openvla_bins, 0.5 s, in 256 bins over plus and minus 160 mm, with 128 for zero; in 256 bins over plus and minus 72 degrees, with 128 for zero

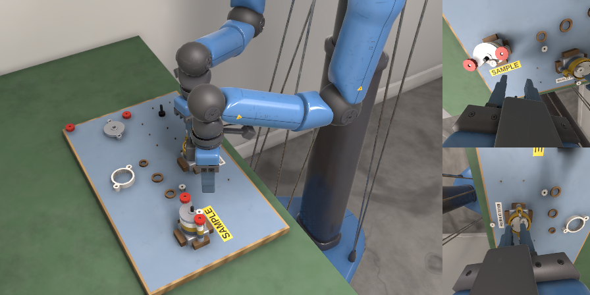R -61 -35 1300, 0 72 70, -78 44 -45, 18. L -28 72 1175, 0 72 70, 0 -70 72, 39. Base. Camera 1004, 0 -72 -70

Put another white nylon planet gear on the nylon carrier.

165 124 190 128 143 142 72 128 128 128 128 128 128 106 128 128 128
